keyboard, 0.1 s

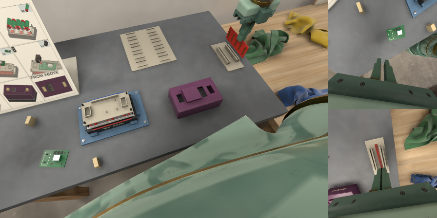R 272 372 483, 0 100 0, 94 0 34, 2. L -388 349 34, 0 100 -1, 88 0 -48, 10. Base. Head -29 62. Camera 472, 0 88 47, 100 0 0

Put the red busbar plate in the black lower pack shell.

R> a21 r4 s15 q4 x2
